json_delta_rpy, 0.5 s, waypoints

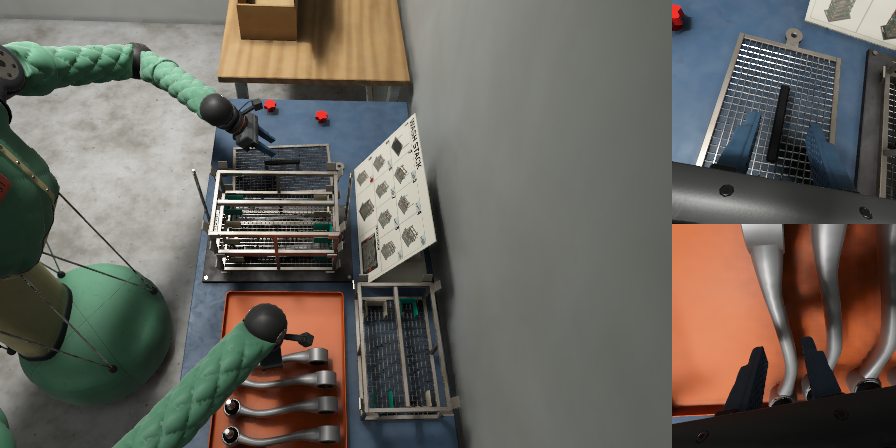R 717 -351 81, 0 0 -100, 10 -99 0, 34. L 722 278 120, 67 1 -75, 2 -100 0, 45. Base. Camera 784 -694 1221, 9 53 -85, 100 -8 5

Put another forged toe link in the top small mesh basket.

{"right": {"position": {"x": 0.0, "y": -0.7, "z": -47.0}, "rotation": {"roll": 0.4, "pitch": -0.1, "yaw": 0.4}}, "left": {"position": {"x": 0.1, "y": 0.1, "z": 0.0}}}
